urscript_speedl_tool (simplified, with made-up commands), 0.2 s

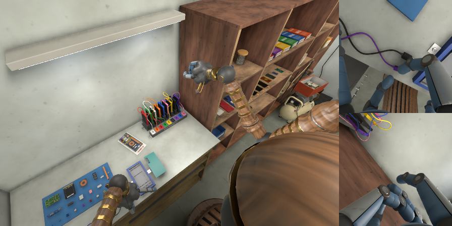R 101 552 836, -53 42 73, -25 -91 34, 0, tips 0 33 117, 17 0 178, 0 -8 151, -17 0 179. L -245 1002 236, 0 100 -1, -41 1 91, 20, tips 0 20 162, 145 0 158, 0 -19 161, -143 0 160. Base. Camera 1020, -2 74 67, 100 3 0

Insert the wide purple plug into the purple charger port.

right: speedl(in_tool([0.000, 0.000, 0.000, 0.00, 0.00, 0.00]), a=5)
right: rq_move(255)
right: set_thumb([0.000, 0.000, 0.000])
right: set_index([0.000, 0.000, 0.000])
right: set_middle([0.000, 0.000, 0.000])
right: set_ring([0.000, 0.000, 0.000])
left: speedl(in_tool([0.003, -0.001, 0.048, 0.00, 0.00, 0.03]), a=5)
left: rq_move(226)
left: set_thumb([0.000, 0.000, 0.000])
left: set_index([0.000, 0.000, 0.000])
left: set_middle([0.000, 0.000, 0.000])
left: set_ring([-0.005, 0.000, 0.000])
set_base([0.000, 0.000, 0.00])
